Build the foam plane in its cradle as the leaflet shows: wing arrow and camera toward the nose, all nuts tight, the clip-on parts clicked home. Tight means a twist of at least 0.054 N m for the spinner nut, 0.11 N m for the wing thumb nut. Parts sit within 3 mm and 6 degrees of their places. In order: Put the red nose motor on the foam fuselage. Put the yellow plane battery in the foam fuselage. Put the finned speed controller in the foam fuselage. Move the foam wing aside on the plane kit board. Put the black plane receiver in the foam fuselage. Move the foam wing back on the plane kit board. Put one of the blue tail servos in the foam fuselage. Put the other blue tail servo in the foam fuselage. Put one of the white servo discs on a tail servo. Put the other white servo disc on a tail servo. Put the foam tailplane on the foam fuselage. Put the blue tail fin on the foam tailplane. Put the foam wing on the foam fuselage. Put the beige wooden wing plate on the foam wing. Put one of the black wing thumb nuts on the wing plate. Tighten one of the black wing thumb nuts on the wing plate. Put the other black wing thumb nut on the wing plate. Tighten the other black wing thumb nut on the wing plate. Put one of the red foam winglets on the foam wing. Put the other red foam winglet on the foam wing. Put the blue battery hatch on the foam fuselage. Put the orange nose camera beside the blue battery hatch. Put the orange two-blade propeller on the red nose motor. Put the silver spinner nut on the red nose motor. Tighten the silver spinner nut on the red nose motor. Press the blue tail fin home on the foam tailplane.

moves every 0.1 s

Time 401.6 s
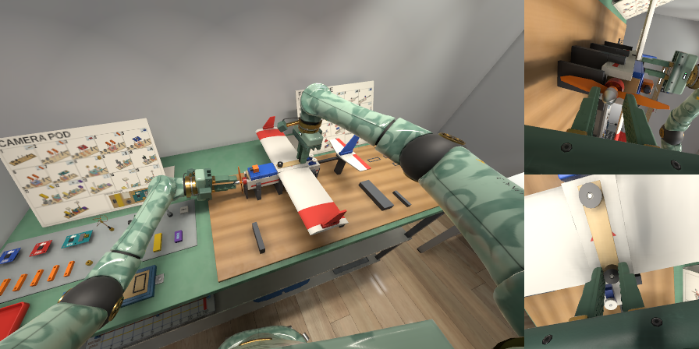C546 R534608371500600500469500595018e576555313 L473618352593521531518402512029e417603263 E492546

L500500499451490483500
L500500500451489484500
L501499500450489484500
L500499500450490484500
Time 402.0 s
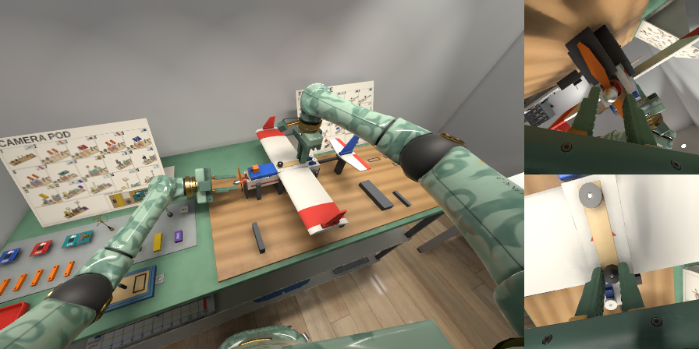C546 R534608371500600500469500595018e576555313 L473617352593521531490434575029e412601264 E492546

L500500499451490484500
L500500499451489484500
L501500499451489484500
L500500500452490484500
